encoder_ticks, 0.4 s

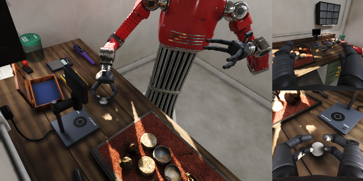R joints -7 30 15 116 -144 58 -93, 516 -421 17, 80 6 -59, 7 -100 0, 25, tips 18 -21 131, 18 20 131, -18 20 131, -18 -20 131. L joints 27 40 -18 135 -95 47 -107, 422 49 314, 34 -94 -7, -94 -34 -2, 126, tips 18 74 147, 18 -74 147, -18 -74 147, -18 74 147. Torso joints 497. Camera 1103 -319 706, -71 6 -71, -5 99 13
1972,2389,2218,3373,414,2710,988,25,18,-21,131,18,20,131,-18,20,131,-18,-20,131,2357,2507,1848,3588,972,2580,834,126,18,74,147,18,-74,147,-18,-74,147,-18,74,147,497

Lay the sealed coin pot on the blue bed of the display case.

1974,2396,2222,3385,418,2722,997,47,18,-32,132,18,32,131,-18,34,132,-18,-34,131,2357,2507,1848,3588,971,2580,835,126,18,74,147,18,-74,147,-18,-74,147,-18,74,147,497
